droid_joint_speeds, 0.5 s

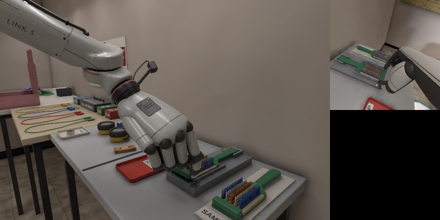R joints 21 -1 119 -63 55 104, 526 -304 55, 35 -8 -94, -22 -97 0, 32, tips 21 29 177, 21 102 178, 9 64 89, -15 61 79, -31 60 73. Torso joints 309. Camera 157 -544 285, 77 60 -22, 61 -79 -2

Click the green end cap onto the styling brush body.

[0.00, 0.02, 0.01, -0.01, -0.02, 0.03, 0.88, 0.000, 0.000, 0.000, 0.000, 0.000, 0.000, 0.000, 0.000, 0.000, 0.000, 0.000, 0.000, 0.000, 0.000, 0.000, 0.000]
